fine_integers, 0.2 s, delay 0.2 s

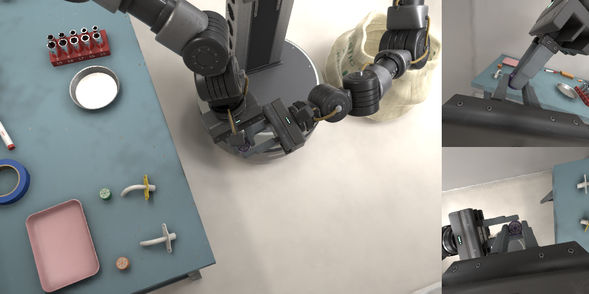R 487 -316 190, 30 16 -94, 11 -99 -13, 27. L 489 -313 176, 11 -99 -13, -99 -12 4, 27. Camera 787 -481 1076, -33 12 -94, 34 94 1
48730,-31649,19042,-29571,-1409,-4761,2721,48911,-31326,17640,14090,-12106,11991,2723

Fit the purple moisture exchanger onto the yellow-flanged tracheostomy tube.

48615,-31745,19406,-29581,-1414,-4799,4219,48883,-31329,17644,14072,-12099,11998,2433
